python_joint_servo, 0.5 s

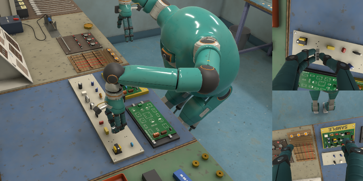R joints 145 64 -70 119 125 -98 1, 362 -86 207, 0 0 -100, 0 100 0, 126, tips 0 -75 146, 12 74 147, -12 74 147. L joints 122 86 -84 85 -78 92 -49, 563 389 76, -1 3 -100, 26 -96 -3, 6, tips 0 11 146, 12 -13 147, -12 -11 147. Torso joints 327. Base. Camera 802 1104 834, -32 -72 -61, -93 37 5
right.servo_j([2.524, 1.119, -1.225, 2.071, 2.186, -1.707, 0.016])
right.gripper.move(0.126)
right.move_thumb(0.000, -0.075, 0.146)
right.move_index(0.012, 0.074, 0.147)
right.move_middle(-0.012, 0.074, 0.147)
left.servo_j([2.126, 1.502, -1.473, 1.486, -1.357, 1.606, -0.849])
left.gripper.move(0.006)
left.move_thumb(0.000, 0.011, 0.146)
left.move_index(0.012, -0.013, 0.147)
left.move_middle(-0.012, -0.011, 0.147)
torso.move(0.327)
base.move(0.000, 0.000, 0.000)

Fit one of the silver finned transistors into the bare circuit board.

left.servo_j([2.199, 1.682, -1.496, 1.864, -1.281, 1.606, 0.229])
left.gripper.move(0.000)
left.move_thumb(0.000, 0.007, 0.144)
left.move_index(0.012, -0.010, 0.146)
left.move_middle(-0.012, -0.008, 0.145)
